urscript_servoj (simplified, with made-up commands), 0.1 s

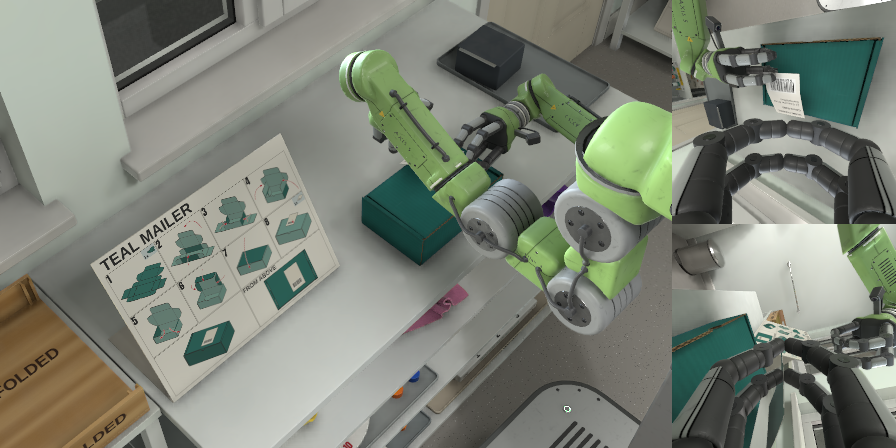R joints 12 5 20 60 136 -130 -35, 486 -34 154, -3 100 0, 21 1 98, 0, tips 19 -6 146, 18 7 146, -18 5 146, -18 -8 146. L joints 0 -5 87 35 87 -139 -22, 548 64 256, 8 -53 -85, -1 85 -53, 0, tips 19 8 130, 18 -5 130, -18 -6 130, -18 6 130. Torso joints 702. Base. Camera -213 980 1370, 47 -45 -76, -69 -72 0
right: servoj([0.2085, 0.0884, 0.3531, 1.0535, 2.3768, -2.2739, -0.6174])
right: rq_move(255)
right: set_thumb([0.019, -0.006, 0.146])
right: set_index([0.018, 0.007, 0.146])
right: set_middle([-0.018, 0.005, 0.146])
right: set_ring([-0.018, -0.008, 0.146])
left: servoj([-0.0029, -0.0819, 1.5114, 0.6141, 1.5139, -2.4233, -0.3756])
left: rq_move(255)
left: set_thumb([0.019, 0.008, 0.130])
left: set_index([0.018, -0.005, 0.130])
left: set_middle([-0.018, -0.006, 0.130])
left: set_ring([-0.018, 0.006, 0.130])
set_torso([0.702])
set_base([0.000, 0.000, 0.0000])

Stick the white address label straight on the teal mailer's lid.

right: servoj([0.2093, 0.0907, 0.3501, 1.0218, 2.3651, -2.2666, -0.6363])
right: set_thumb([0.019, -0.003, 0.144])
right: set_index([0.018, 0.004, 0.144])
right: set_middle([-0.018, 0.001, 0.144])
right: set_ring([-0.018, -0.004, 0.145])
left: servoj([-0.0344, -0.0658, 1.4611, 0.6322, 1.4454, -2.3964, -0.3919])
left: rq_move(254)
left: set_thumb([0.019, 0.007, 0.129])
left: set_index([0.018, -0.003, 0.129])
left: set_middle([-0.018, -0.004, 0.128])
left: set_ring([-0.018, 0.004, 0.129])
set_torso([0.711])
set_base([0.000, 0.000, 0.0001])
